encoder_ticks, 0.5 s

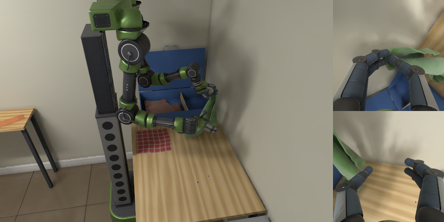R joints 23 -17 108 67 -82 24, 498 -206 1069, 84 22 -50, 26 -97 0, 71, tips 0 -45 146, 12 43 147, -12 44 146. L joints -32 7 110 -4 -98 42, 577 3 1155, 84 6 -54, -52 -23 -82, 0, tips 0 5 142, 12 -7 144, -12 -9 145. Torso joints 842. Base. Camera 64 -1236 1963, 12 80 -59, 99 -16 -1
2304,1852,3277,2810,1111,2326,71,0,-45,146,12,43,147,-12,44,146,1686,2126,3294,2000,936,2524,0,0,5,142,12,-7,144,-12,-9,145,842,0,0,2048

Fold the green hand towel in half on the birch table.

2304,1852,3277,2810,1111,2326,71,0,-44,146,12,44,147,-12,44,146,1697,2103,3387,1971,936,2373,0,0,-12,133,12,8,137,-12,7,137,842,0,0,2048
